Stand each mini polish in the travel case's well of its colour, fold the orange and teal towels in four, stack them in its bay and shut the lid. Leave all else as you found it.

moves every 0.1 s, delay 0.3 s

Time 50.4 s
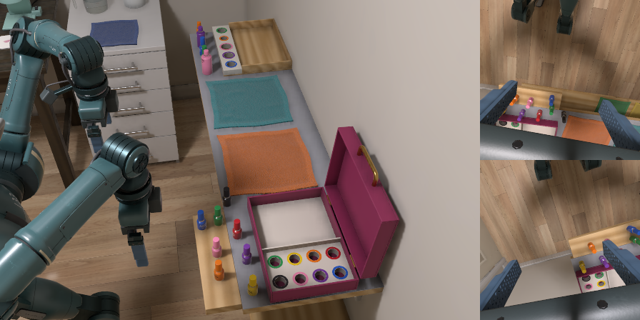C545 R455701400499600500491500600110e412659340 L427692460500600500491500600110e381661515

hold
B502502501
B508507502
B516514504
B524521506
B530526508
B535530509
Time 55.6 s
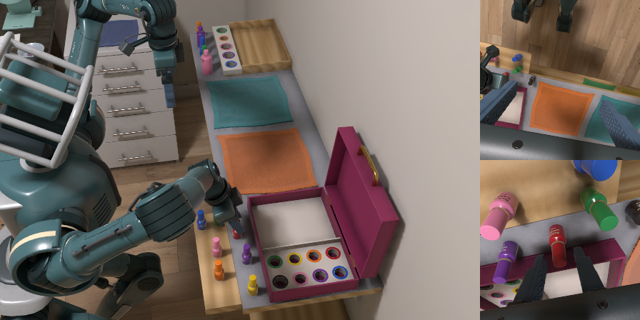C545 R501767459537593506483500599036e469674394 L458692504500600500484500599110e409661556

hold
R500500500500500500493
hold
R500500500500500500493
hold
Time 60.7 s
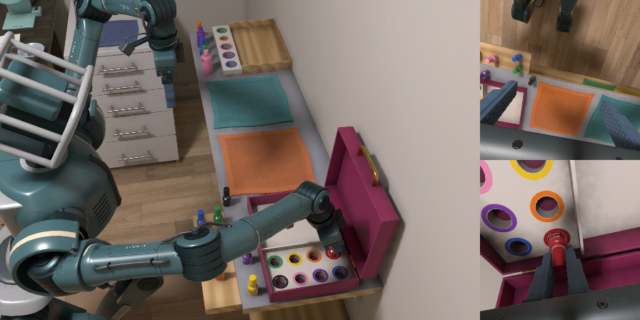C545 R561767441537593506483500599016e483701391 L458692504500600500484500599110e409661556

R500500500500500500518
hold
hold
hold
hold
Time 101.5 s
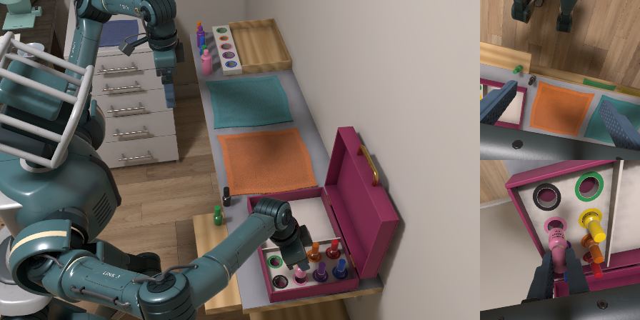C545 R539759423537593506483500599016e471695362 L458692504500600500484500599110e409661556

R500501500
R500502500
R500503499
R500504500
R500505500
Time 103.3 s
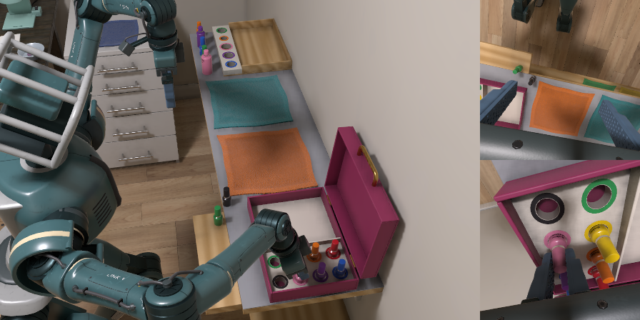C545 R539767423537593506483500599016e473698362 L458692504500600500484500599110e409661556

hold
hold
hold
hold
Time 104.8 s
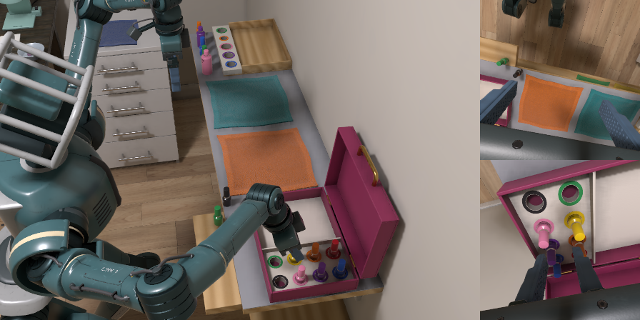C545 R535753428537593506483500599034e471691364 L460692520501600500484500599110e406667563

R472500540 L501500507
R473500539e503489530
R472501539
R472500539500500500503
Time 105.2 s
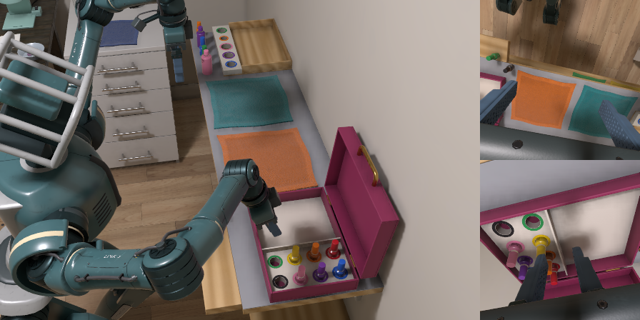C545 R521752447537593506483500599034e473686374 L461692530500600500484500599110e405670567

R472500540
R472500540
R472500539e497494536
R473502538e496495537
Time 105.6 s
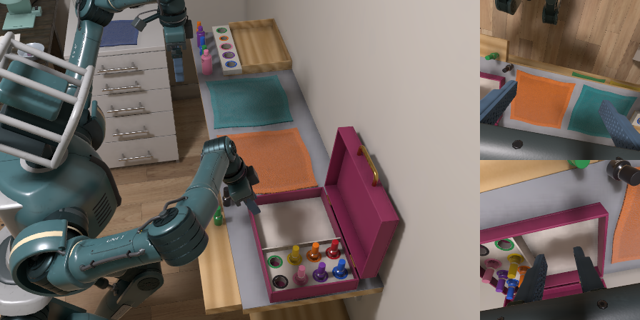C545 R509752464537593506483500599037e474682388 L461692530500600500484500599110e405671567

R476511534e498501534
R481523527e501508530
R490531515e503511520
R498531505e505512510
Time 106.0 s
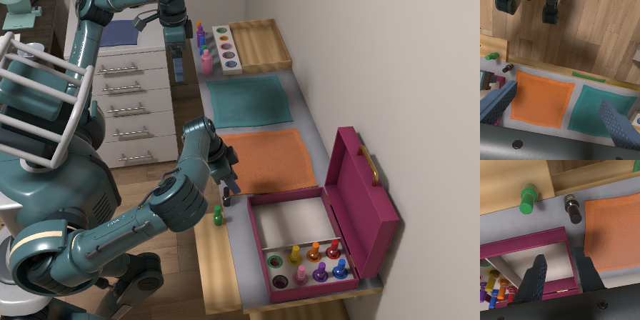C545 R497752482538592506483500599037e473680404 L461692530501600500484500599110e405671567

R500525500e505510504 L500500500
R500517499e503507502
R500508500e501503502
R500503500
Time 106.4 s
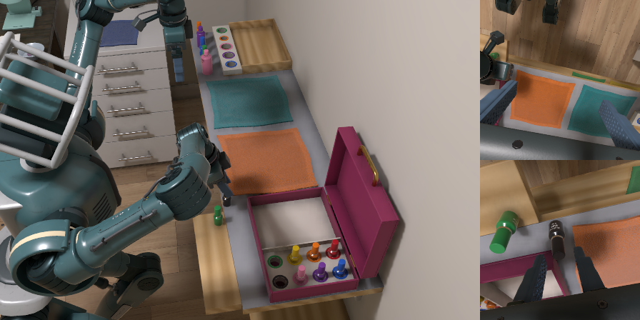C545 R493765487537593506483500599037e475684414 L461692530501600500484500599110e405671567

hold
hold
R500499500500500501493
hold
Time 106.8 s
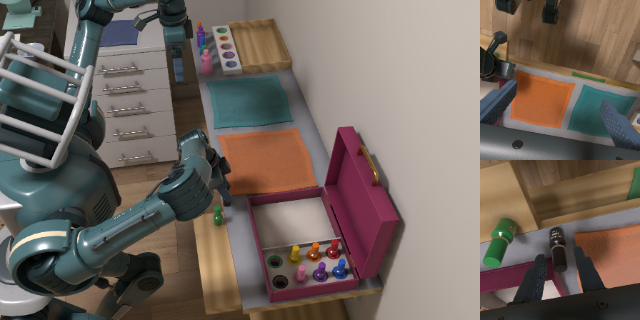C545 R493768487537593506483500599037e475686415 L461692530501600500484500599110e405671567

R500500500500500500500
R500500500500500500493
hold
R500500500500500500493
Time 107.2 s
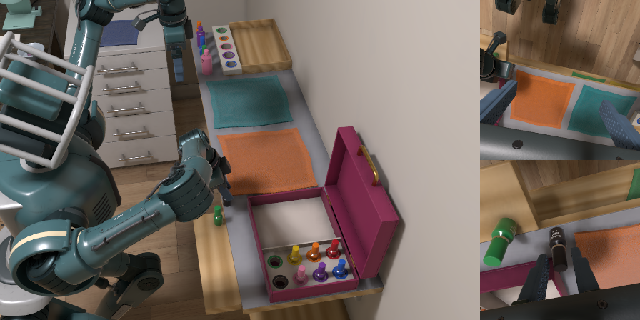C545 R493768487537593506483500599030e475686415 L461692530501600500484500599110e405671567

hold
R500500500500500500493
hold
hold
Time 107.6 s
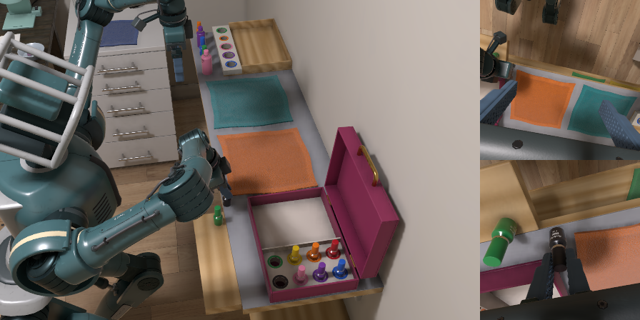C545 R493768487537593506483500599017e475686415 L461692530501600500484500599110e405671567

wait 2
R500495500
R500488500
R500479500
R501472498
R504468492
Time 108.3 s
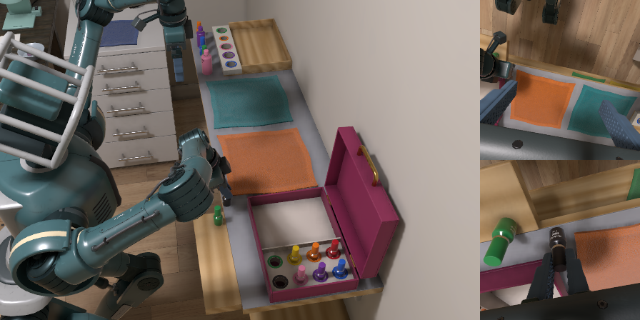C545 R493768487537593506483500599016e475686415 L461692530501600500484500599110e405671567

R508469484
R513481473
R518493465
R520500461e500499463
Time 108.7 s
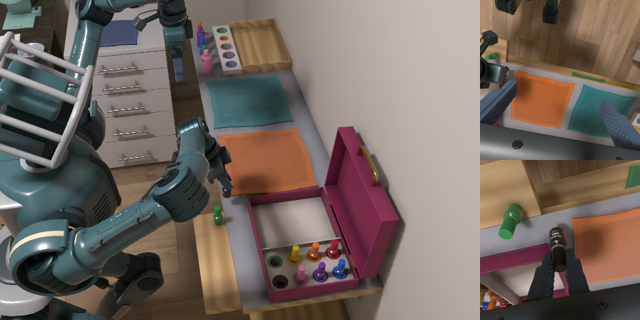C545 R494758486537593506483500599016e474682411 L461692530501600500484500599110e405671567

R519501460
R519500461
R520500461
R520500461
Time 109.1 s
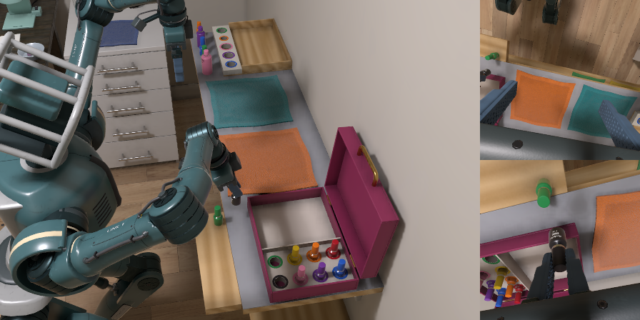C545 R500751474537593507483500599016e474680396 L461692530501600500484500599110e405671567

R519500461
R519500461e492506468
R520500461e491506471
R520499462500500499500e490508471
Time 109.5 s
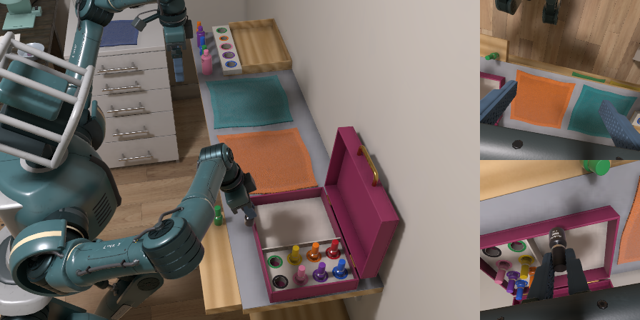C545 R510751454536593507483500599016e473683379 L461692530501600500484500599110e405671567

R520500461e490510472
R519501461
R518504463
R513513474
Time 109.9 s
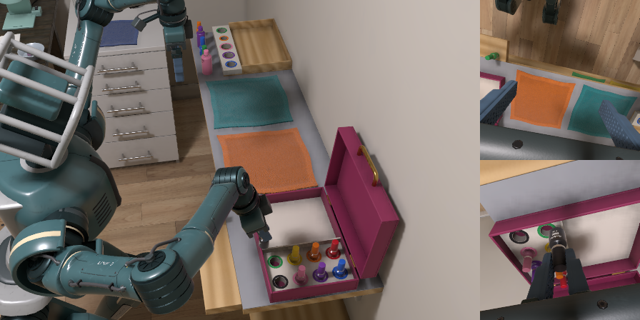C545 R517751439536593507483500599016e469686365 L461692530501600500484500599110e405671567

R508521485
R504520494
R501515498
R500507500
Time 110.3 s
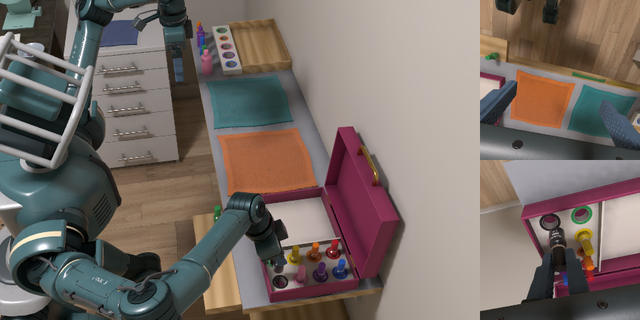C545 R525754422537593507483500599016e465691355 L461692530501600500484500599110e405671567

hold
hold
R499501501
R499502501
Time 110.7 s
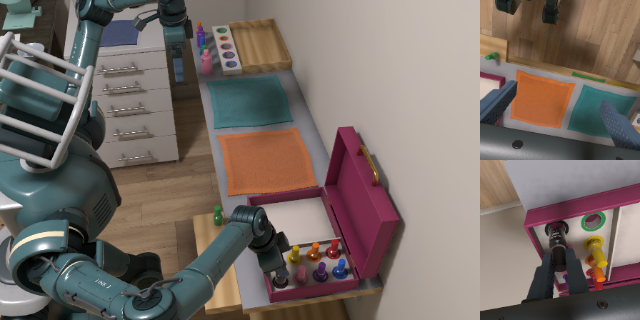C545 R526761420537593507483500599016e466694355 L461692530501600500484500599110e405671567

R500503500
R500504500
R500505500
R500506500
R500507500
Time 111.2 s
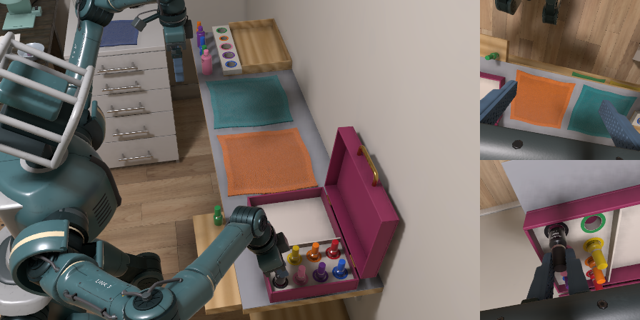C545 R526761420537593507483500599016e466695355 L461692530501600500484500599110e405671567

R500508500
R500507500e501499502
R500505500
R500503500
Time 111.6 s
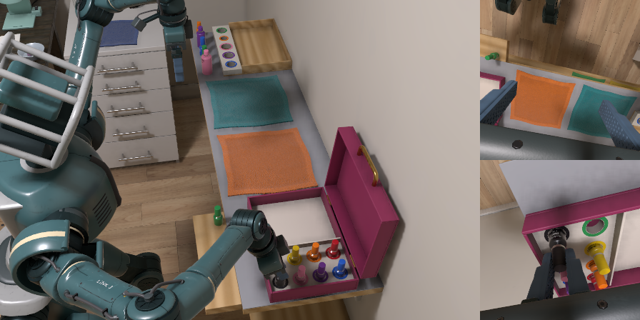C545 R526764420537593507483500599016e467696355 L461692530501600500484500599110e405671567

R500503500
R500502500
hold
hold
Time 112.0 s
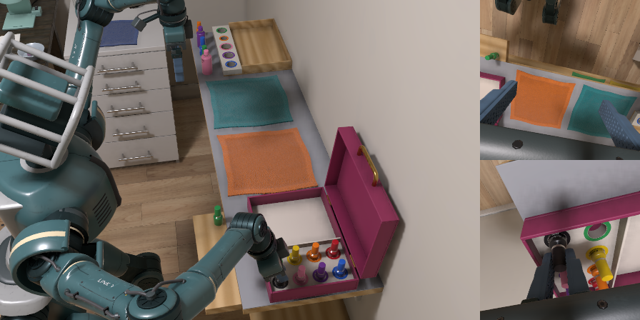C545 R526766420537593507483500599016e467696355 L461692530501600500484500599110e405671567

R500500500500500500518
hold
hold
hold
hold
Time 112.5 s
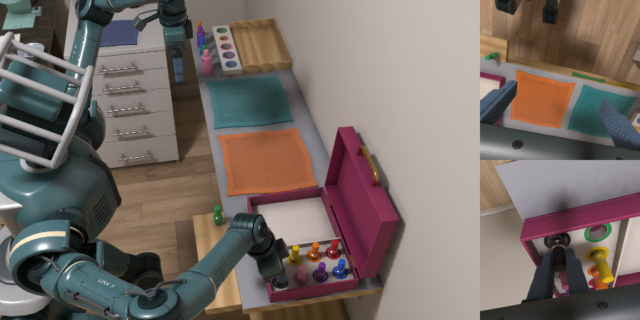C545 R526767420537593507483500599019e467696355 L461692530501600500484500599110e405671567

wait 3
R500495500
R500487500
R500478500
R498472502
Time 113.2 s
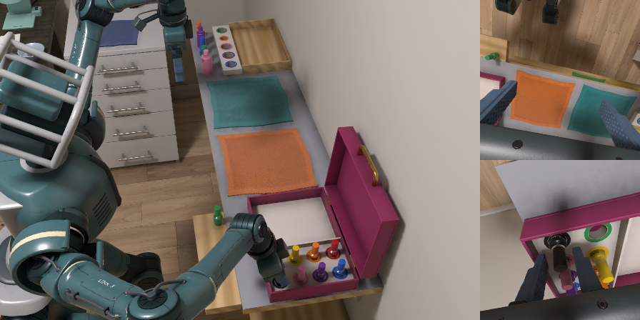C545 R526767420537593507483500599034e467696355 L461692530501600500484500599110e405671567

R491471510
R483475521
R477487530e503483517
R474496535
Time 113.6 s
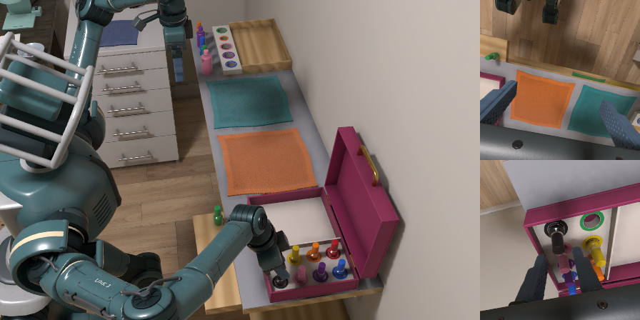C545 R526758421537593507483500599034e466693355 L461692530501600500484500599110e405671567

R472500536
R472500536500500501503
R472500536
R472501536e506487531
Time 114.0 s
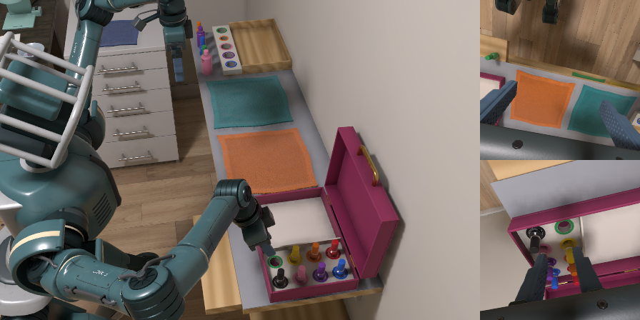C545 R517751433537593506483500599034e467687361 L461692530501600500484500599110e405671567

R472501537
R471500537
R471500536
R473503534
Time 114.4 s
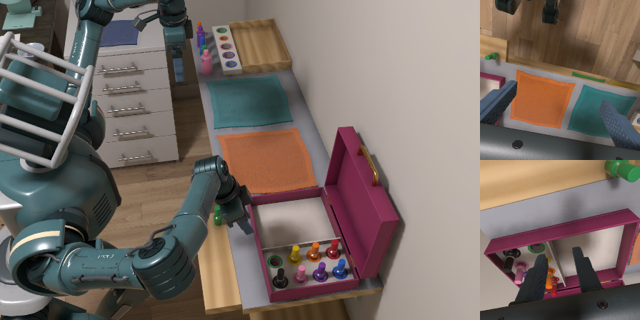C545 R506751446537593506483500599034e470682374 L461692530500600500484500599110e405671567

R478514529
R484525522e504503530
R491531512
R497531504
